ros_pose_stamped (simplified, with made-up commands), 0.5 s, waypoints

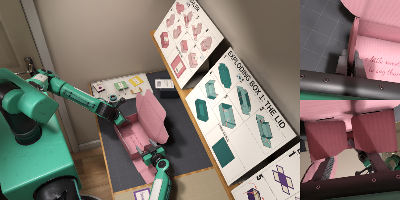R 509 81 77, -4 94 -33, -100 -6 -4, 70. L 503 284 48, 60 2 -80, 4 -100 0, 10. Base. Camera 141 -590 1335, 32 56 -76, 89 -46 4
right_pose: {position: {x: 0.5088, y: 0.0814, z: 0.0767}, orientation: {x: -0.602, y: 0.552, z: 0.408, w: 0.408}}
right_gripper: {position: 0.0700}
left_pose: {position: {x: 0.5032, y: 0.2843, z: 0.0484}, orientation: {x: -0.949, y: -0.019, z: -0.315, w: 0.005}}
left_gripper: {position: 0.0101}
base: {forward: 0.0000, left: 0.0000, turn_left: 0.000}

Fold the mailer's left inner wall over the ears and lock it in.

right_pose: {position: {x: 0.5056, y: 0.0818, z: 0.0673}, orientation: {x: -0.605, y: 0.554, z: 0.406, w: 0.403}}
right_gripper: {position: 0.0702}
left_pose: {position: {x: 0.5039, y: 0.2850, z: 0.0304}, orientation: {x: -0.949, y: -0.022, z: -0.316, w: 0.010}}
left_gripper: {position: 0.0083}
